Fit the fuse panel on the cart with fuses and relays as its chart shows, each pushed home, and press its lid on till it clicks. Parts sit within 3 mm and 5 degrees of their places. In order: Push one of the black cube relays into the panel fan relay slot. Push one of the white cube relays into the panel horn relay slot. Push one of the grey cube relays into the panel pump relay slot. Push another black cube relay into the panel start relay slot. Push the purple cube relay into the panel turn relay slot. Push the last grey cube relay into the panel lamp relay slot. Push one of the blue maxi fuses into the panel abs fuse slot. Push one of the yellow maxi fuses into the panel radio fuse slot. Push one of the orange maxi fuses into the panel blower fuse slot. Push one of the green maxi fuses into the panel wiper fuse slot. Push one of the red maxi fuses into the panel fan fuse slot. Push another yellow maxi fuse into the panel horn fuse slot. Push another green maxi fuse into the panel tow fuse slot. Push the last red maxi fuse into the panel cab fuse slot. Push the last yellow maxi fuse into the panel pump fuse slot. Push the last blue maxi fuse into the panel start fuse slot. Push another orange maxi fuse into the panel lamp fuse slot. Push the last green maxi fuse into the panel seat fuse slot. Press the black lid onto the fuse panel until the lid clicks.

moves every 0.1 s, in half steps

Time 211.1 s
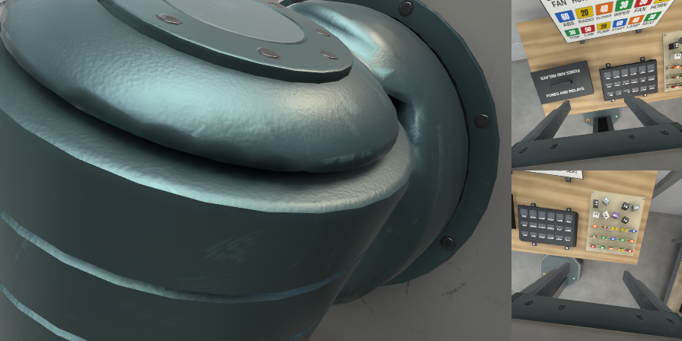C518 R543517464500600500565500576128e626457448 L453521401500600500565500576128e412468327

R502498496 L500498496
B500498500
B500492500
R501498498 B501483500
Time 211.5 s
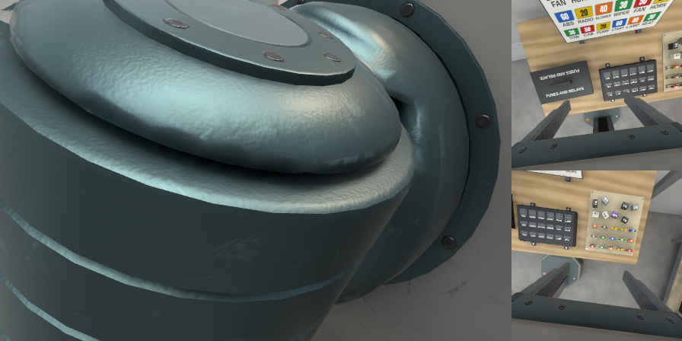C518 R544517465500600500565500576128e627458449 L454521402500600500565500576128e413468328

B501474500
B501466500
B501459500
L504498500 B501452500
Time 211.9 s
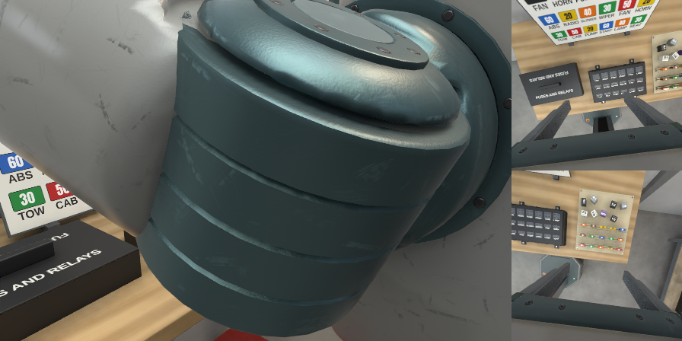C518 R553517477500600500565500576128e635458459 L463521414500600500565500576128e421468339

B502447500
B502442500
R501498498 B502437500
B502434501
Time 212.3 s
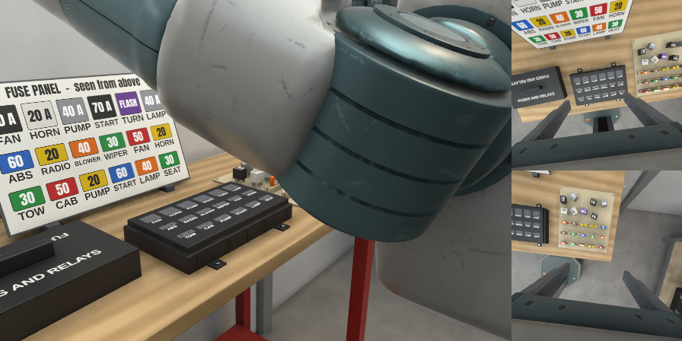C518 R569517496500600500565500576128e650458478 L479521433500600500565500576128e436468358

B502432501
B502431500
B502431500
B502433500
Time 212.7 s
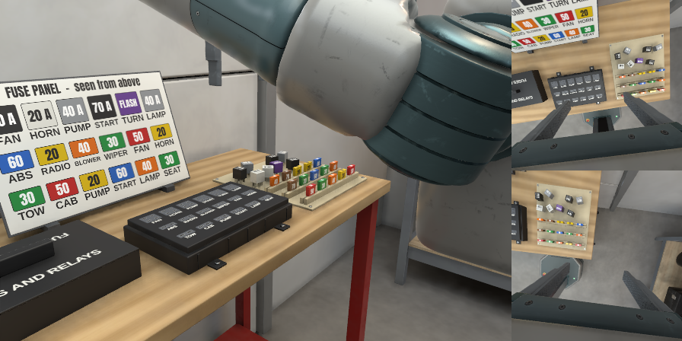C518 R587517519500600500565500576128e668457500 L497521456500600500565500576128e454468380

B501435500
B501438500
B502443500
B502449500
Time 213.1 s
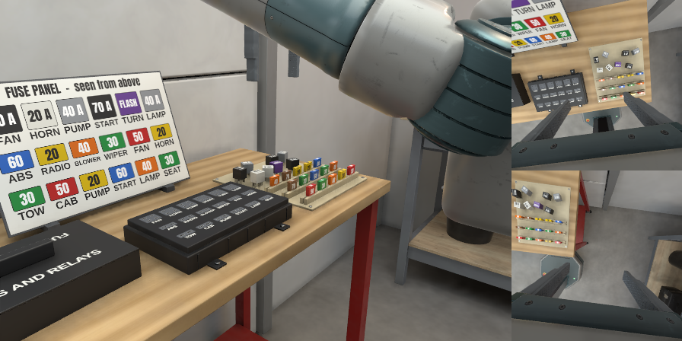C518 R603517539500600500565500576128e684457521 L513521475500600500565500576128e470468400

B502455500
B501461500
B501469500
B500477500
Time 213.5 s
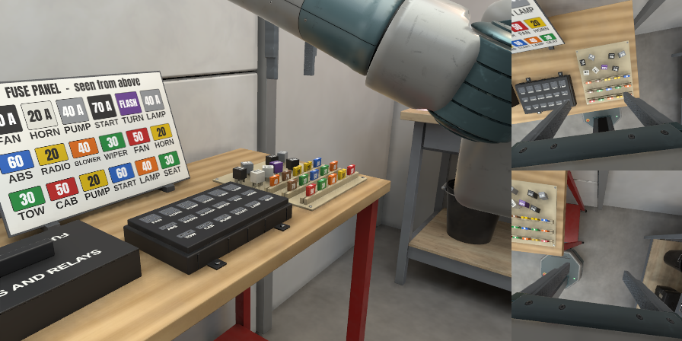C518 R612517551500600500565500576128e694457534 L522521487500600500565500576128e480468413

B500486500
B500494500
hold
hold
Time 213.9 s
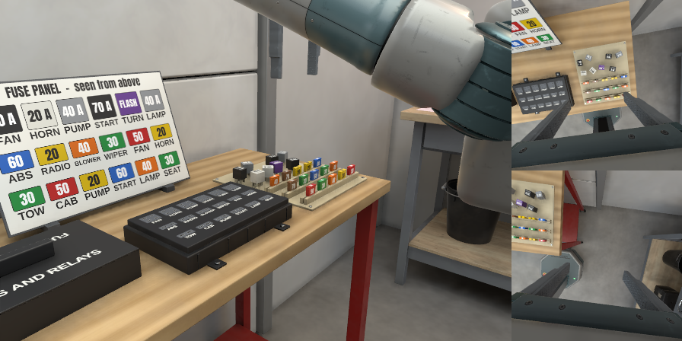C518 R613517552500600500565500576128e696457536 L523521489500600500565500576128e483468415

hold
hold
hold
hold
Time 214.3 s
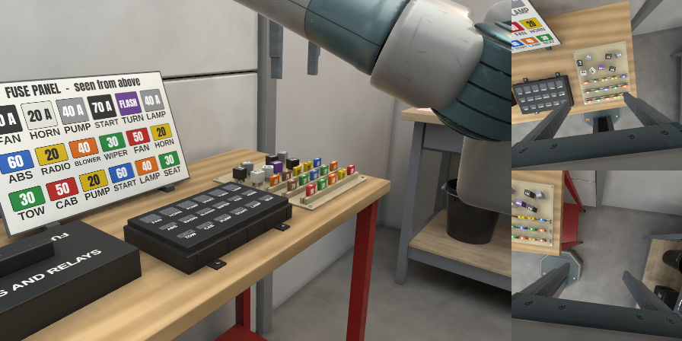C518 R613517553500600500565500576128e697458536 L524521489500600500565500576128e483468416

hold
hold
L492510499500500500484
L481526503500498500468
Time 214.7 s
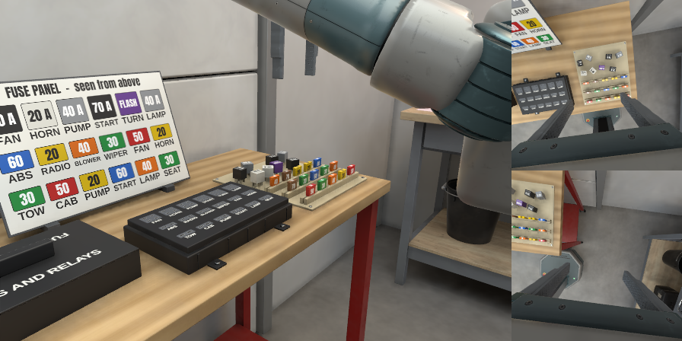C518 R613517552500600500565500576128e696457536 L523522489500600500565500576099e483469416

L463552505
L445572506501496498483
L431590506503496499500
L427598507502494501484
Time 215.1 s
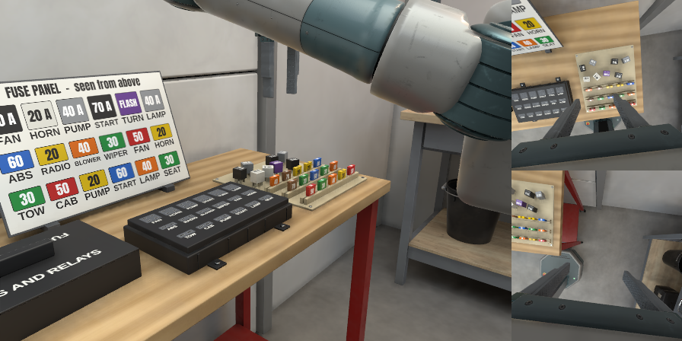C518 R613517552500600500565500576128e697457537 L514534491501600500563500578065e479476414

L426602508502494501500
L430600510500494500483e477560492
L430602510500492500500
L432600509500492500484
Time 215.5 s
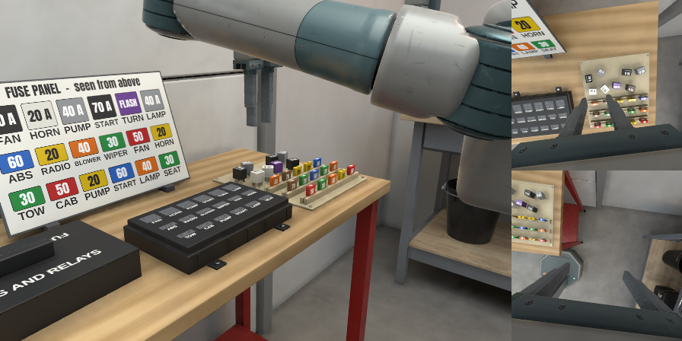C518 R613517552500600500565500576128e697457537 L502551493501600500560500580032e474487412

L438596507
L446586504501496503500
L459574503501496503500
L471560502
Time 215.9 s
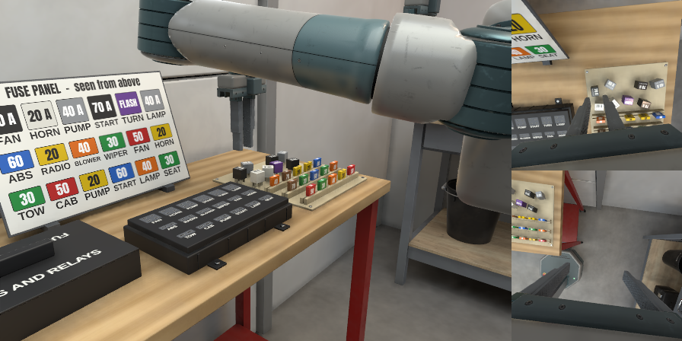C518 R613517552500600500565500576128e697457537 L494564494500600500558500582030e472496412

L482544501
L491528500
L496516498
hold
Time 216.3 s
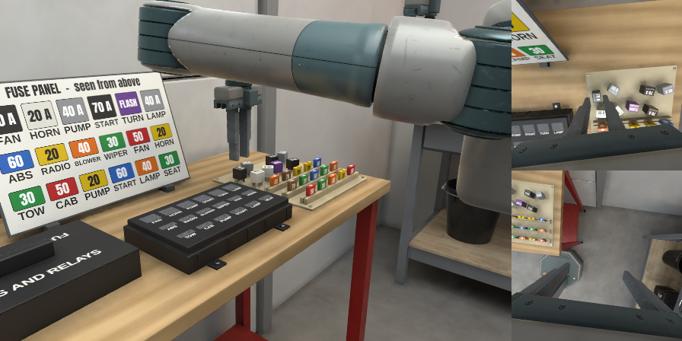C518 R613517552500600500565500576128e697457537 L491571495500600500557500582030e471500412

L501502498
hold
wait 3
L501496494
hold
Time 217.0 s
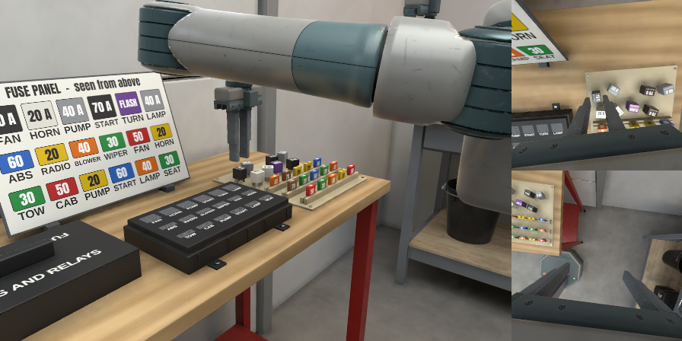C518 R613517552500600500565500576128e697457537 L491571495500600500557500582030e471500412

hold
hold
hold
L502512496
L500528496
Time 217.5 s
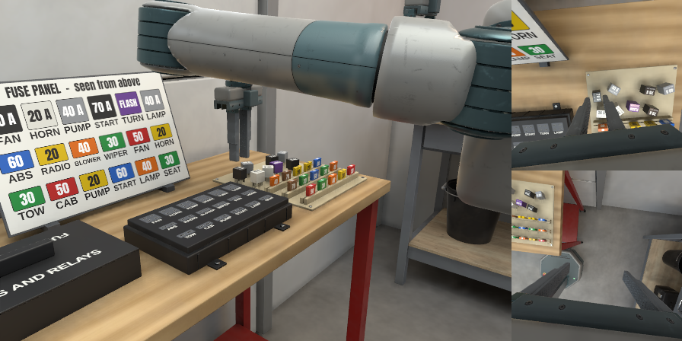C518 R613517552500600500565500576128e697457537 L491571494500600500557500582030e471500411

L500546496
L499550497
L502544496
L501530498
